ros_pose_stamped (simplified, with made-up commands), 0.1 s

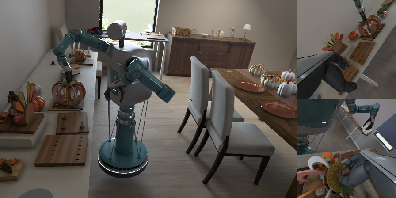R 453 -111 196, 0 -1 -100, -19 98 -1, 20, tips 15 29 124, 24 64 125, 7 64 125. L 319 457 282, 0 0 -100, -82 57 0, 52, tips 15 -13 124, 24 -80 126, 7 -80 126. Base. Camera 829 1598 907, -49 -76 -43, -86 50 11
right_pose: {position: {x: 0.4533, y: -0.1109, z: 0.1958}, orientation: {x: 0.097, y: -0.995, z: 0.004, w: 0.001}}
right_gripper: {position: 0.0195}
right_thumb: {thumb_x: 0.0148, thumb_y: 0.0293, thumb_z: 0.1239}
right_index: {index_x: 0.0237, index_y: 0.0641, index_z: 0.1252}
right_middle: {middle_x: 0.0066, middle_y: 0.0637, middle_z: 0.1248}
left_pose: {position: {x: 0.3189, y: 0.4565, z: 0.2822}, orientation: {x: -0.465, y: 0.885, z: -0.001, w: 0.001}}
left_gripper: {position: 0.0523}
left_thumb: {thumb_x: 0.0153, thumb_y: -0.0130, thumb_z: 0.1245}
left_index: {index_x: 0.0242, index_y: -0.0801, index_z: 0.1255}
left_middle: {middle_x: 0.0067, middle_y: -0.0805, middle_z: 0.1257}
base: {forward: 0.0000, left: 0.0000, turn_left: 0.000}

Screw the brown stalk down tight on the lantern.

right_pose: {position: {x: 0.4522, y: -0.1104, z: 0.1960}, orientation: {x: -0.112, y: -0.994, z: -0.001, w: 0.000}}
right_gripper: {position: 0.0046}
right_thumb: {thumb_x: 0.0169, thumb_y: 0.0389, thumb_z: 0.1217}
right_index: {index_x: 0.0228, index_y: 0.0591, index_z: 0.1239}
right_middle: {middle_x: 0.0064, middle_y: 0.0587, middle_z: 0.1230}
left_pose: {position: {x: 0.3190, y: 0.4566, z: 0.2819}, orientation: {x: -0.465, y: 0.885, z: -0.001, w: 0.002}}
left_gripper: {position: 0.0526}
left_thumb: {thumb_x: 0.0154, thumb_y: -0.0130, thumb_z: 0.1245}
left_index: {index_x: 0.0241, index_y: -0.0802, index_z: 0.1255}
base: {forward: 0.0001, left: 0.0001, turn_left: 0.000}
